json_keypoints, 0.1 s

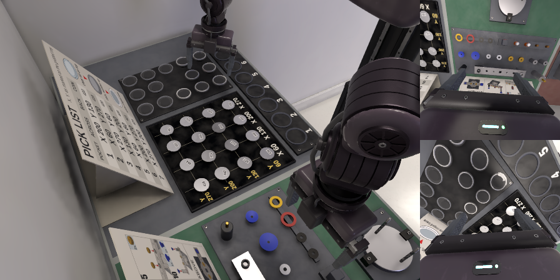R 307 -291 115, 12 0 -99, -77 63 -9, 110. L 417 285 237, 0 0 -100, 0 100 0, 110. Base. Camera 658 396 742, -28 -55 -79, -88 47 -2
{"right": {"points": [293.1, -290.9, 234.6, 357.6, -331.6, 121.4, 256.9, -250.1, 109.5]}, "left": {"points": [417.1, 285.3, 356.6, 416.9, 350.1, 236.5, 416.9, 220.1, 236.7]}, "base": [0.0, 0.0, 0.000]}

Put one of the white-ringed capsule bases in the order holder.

{"right": {"points": [272.8, -311.6, 233.3, 326.0, -355.8, 115.6, 230.3, -268.0, 111.2]}, "left": {"points": [417.1, 285.6, 356.5, 417.0, 350.4, 236.4, 417.0, 220.4, 236.6]}, "base": [-0.1, -0.2, 0.000]}
